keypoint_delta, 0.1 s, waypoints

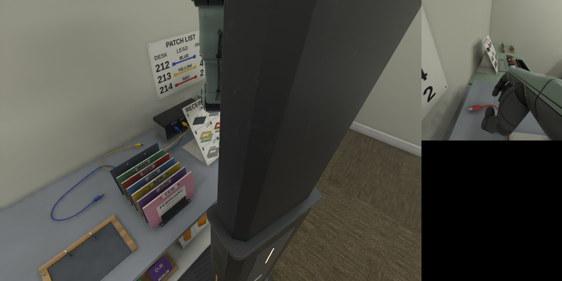R 58 551 1136, -23 88 41, 83 -4 55, 18, tips 22 31 129, 23 82 131, 8 53 90, -13 49 80. Base. Camera 1552, 0 67 74, 100 0 0

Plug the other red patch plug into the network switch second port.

R496517517499501500499501500t500500499i500500500m500500500r500500500 B500500500
